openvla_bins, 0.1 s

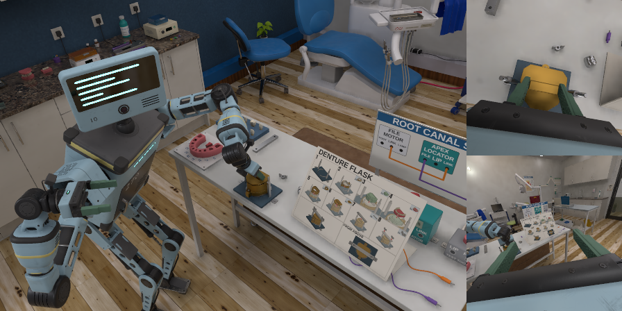R -347 111 1057, 99 -10 10, 13 48 -87, 110. L 96 77 1570, 45 42 79, 69 39 -61, 56. Base. Camera 1969, -9 -79 -61

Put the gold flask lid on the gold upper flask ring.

128 128 128 128 128 128 255 128 129 129 128 128 128 106 128 128 128
